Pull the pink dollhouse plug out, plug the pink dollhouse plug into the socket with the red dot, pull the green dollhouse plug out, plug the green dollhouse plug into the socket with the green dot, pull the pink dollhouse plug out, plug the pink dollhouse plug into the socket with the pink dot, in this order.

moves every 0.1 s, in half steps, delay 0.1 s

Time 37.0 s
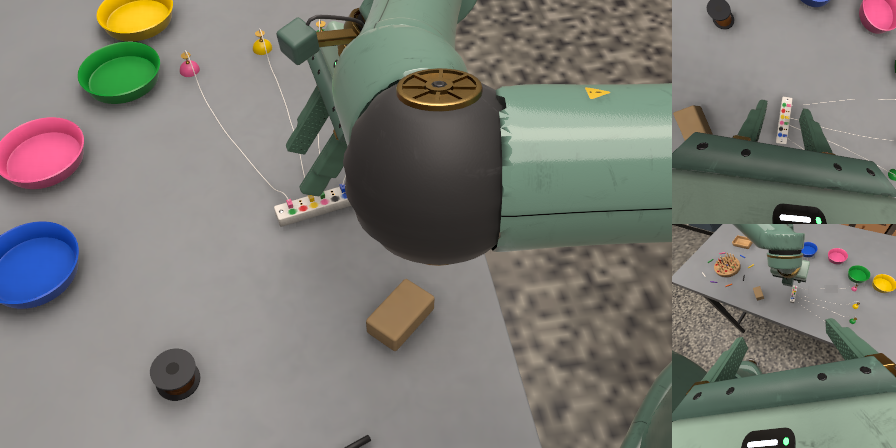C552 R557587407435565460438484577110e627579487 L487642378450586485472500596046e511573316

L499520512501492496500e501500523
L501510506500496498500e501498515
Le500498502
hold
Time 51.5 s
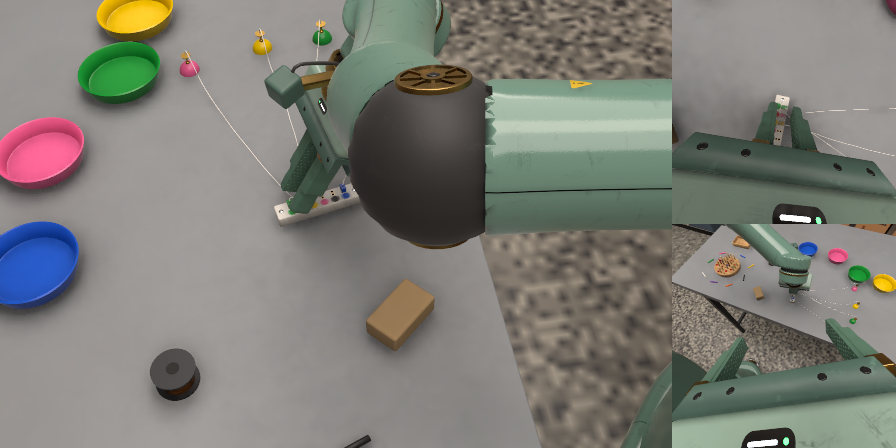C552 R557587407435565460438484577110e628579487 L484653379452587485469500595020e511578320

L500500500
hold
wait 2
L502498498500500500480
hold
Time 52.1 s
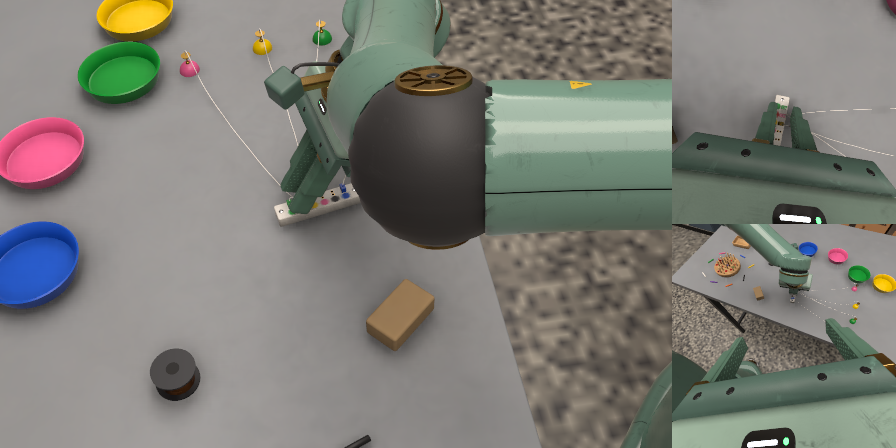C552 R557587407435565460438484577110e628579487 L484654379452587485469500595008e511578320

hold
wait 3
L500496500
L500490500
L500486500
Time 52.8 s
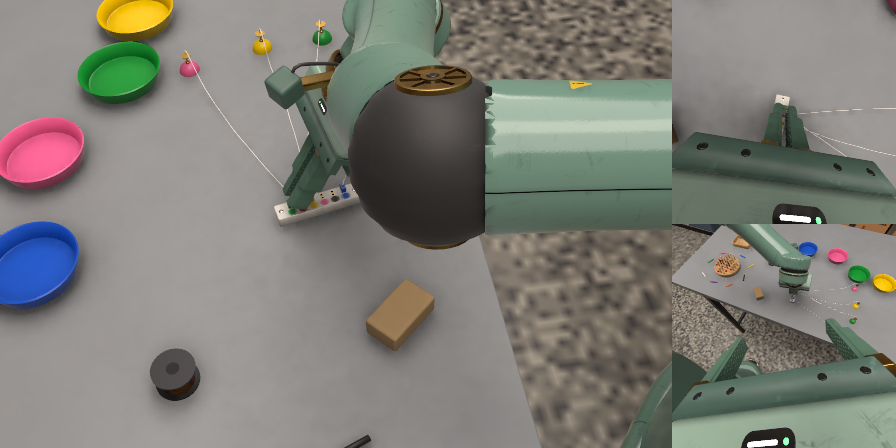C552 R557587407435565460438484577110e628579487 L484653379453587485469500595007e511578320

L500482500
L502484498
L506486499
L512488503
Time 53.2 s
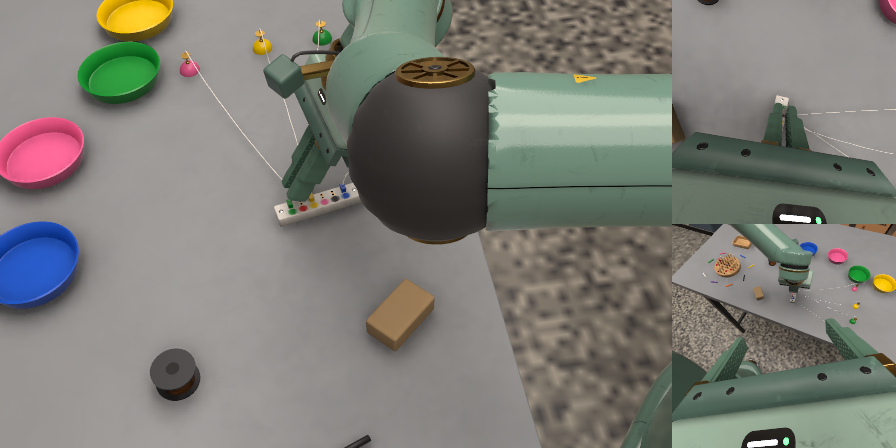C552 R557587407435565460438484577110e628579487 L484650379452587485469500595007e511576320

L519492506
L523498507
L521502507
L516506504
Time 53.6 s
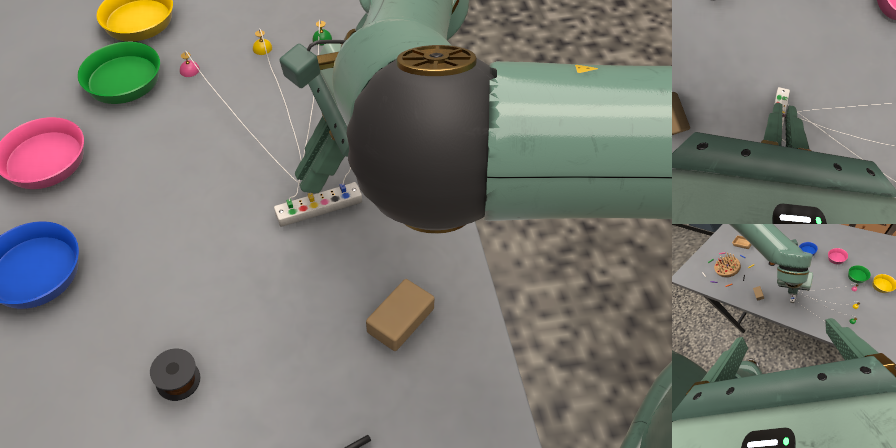C552 R557587407435565460438484577110e628579487 L488649381452587485469500595007e511575321

L510508502
L504508501
L500506500
L500504498
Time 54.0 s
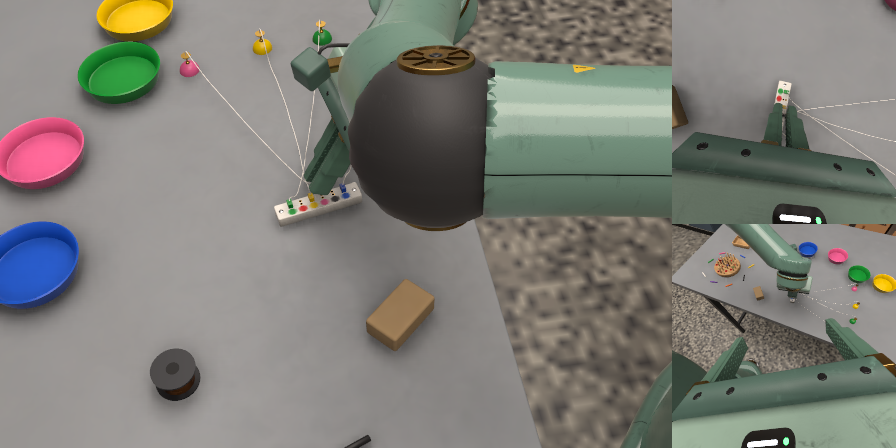C552 R557587407435565460438484577110e628579487 L489651381452587485469500595007e511576322

hold
hold
L502500500
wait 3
L500500500
L498502500
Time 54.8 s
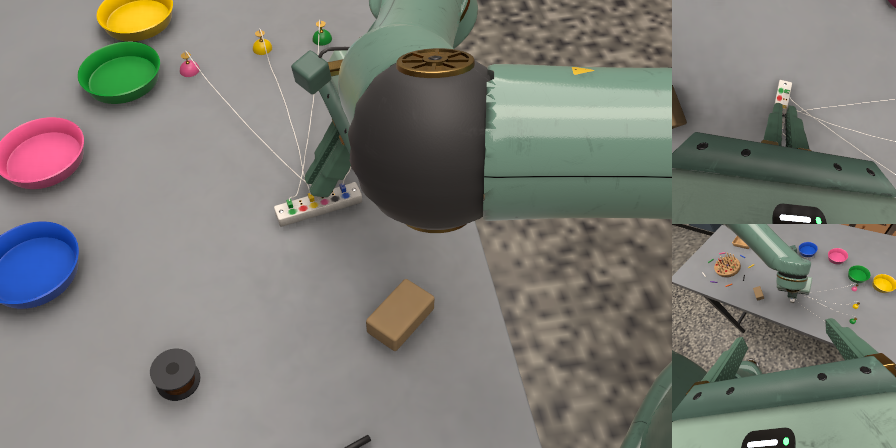C552 R557587407435565460438484577110e628579487 L489651381452587485469500595007e511577322

L500504498
L500506498
L500508498
L500508500e501498506
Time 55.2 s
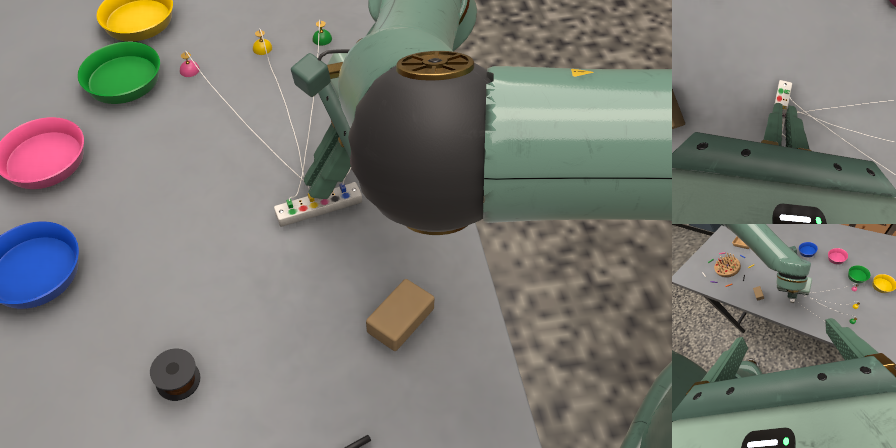C552 R557587407435565460438484577110e628579487 L489652381452587485469500595007e511577322

L500510500e501496506
L500510498e501496506
hold
hold
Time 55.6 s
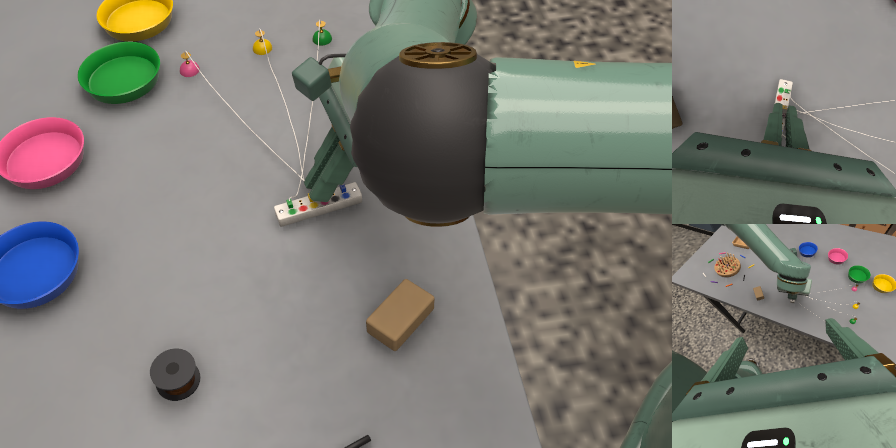C552 R557587407435565460438484577110e628579487 L489654381452586485469500595007e511576323

L500504500
hold
L500500500
L500500500500500500513
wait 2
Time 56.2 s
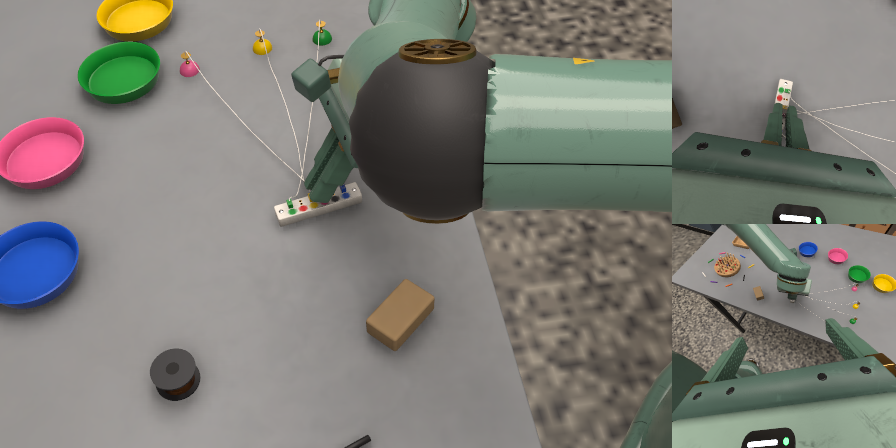C552 R557587407435565460438484577110e628579487 L489654381452587485469500595020e511576323

hold
L502492498
L502484498
L504472501500500500515
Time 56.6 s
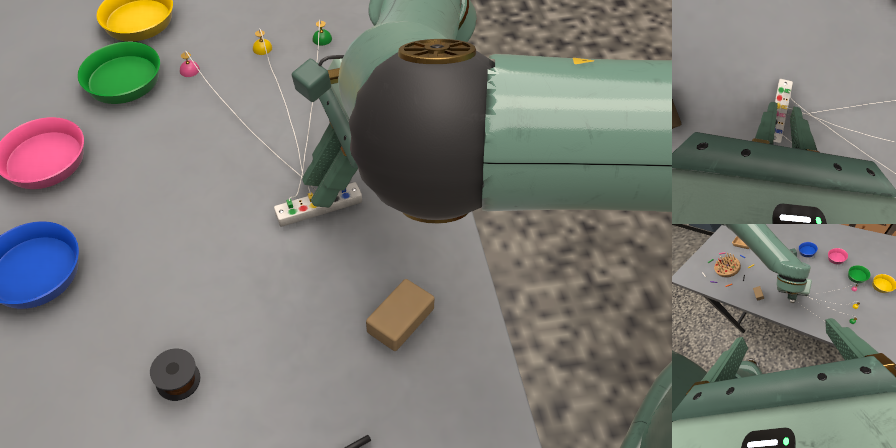C552 R557587407435565460438484577110e628579487 L489653381452586485469500595020e511575323

L510458502
L515446506500500500518
L521440507
L525442508
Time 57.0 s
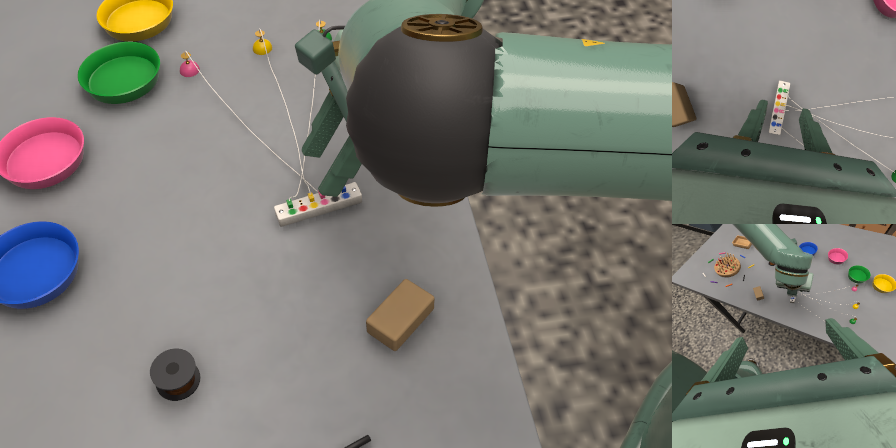C552 R557587407435565460438484577110e628579487 L492643382452586485469500595046e511568322

L525448508
L521458507
L516470504
L508484502
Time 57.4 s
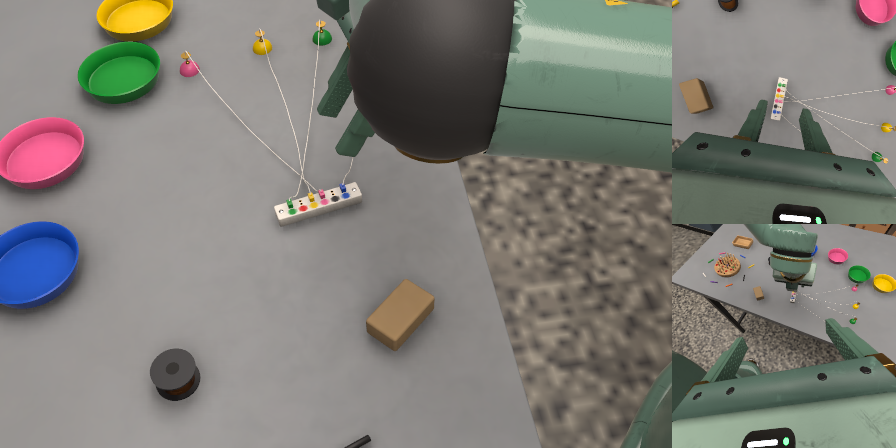C552 R557587407435565460438484577110e628579487 L496633383452586485469500595046e512563323

hold
L502498500
hold
hold
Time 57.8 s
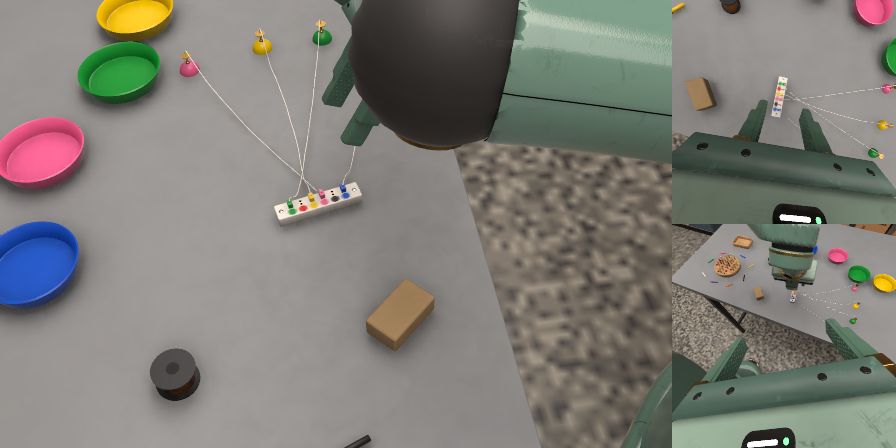C552 R557587407435565460438484577110e628579487 L497632383452586484469500595046e512562324

hold
hold
hold
hold
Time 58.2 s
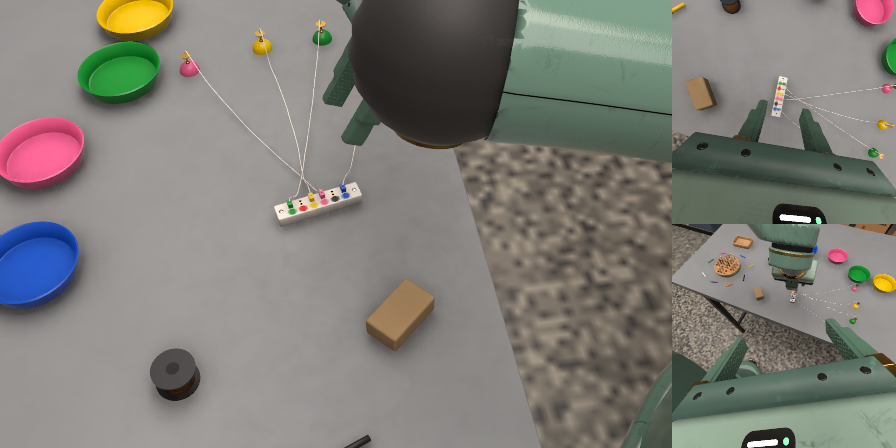C552 R557587407435565460438484577110e628579487 L497632383452586484469500595046e512562324

hold
hold
hold
hold
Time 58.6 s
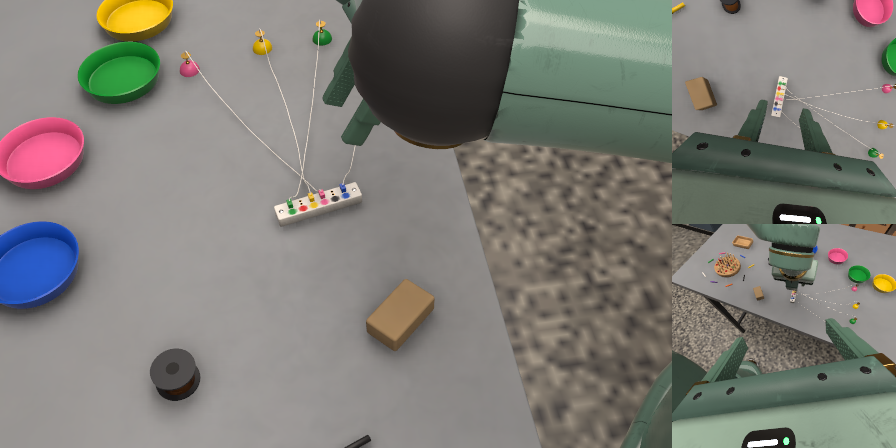C552 R557587407435565460438484577110e628579487 L497632384452586484469500595046e512562324

done
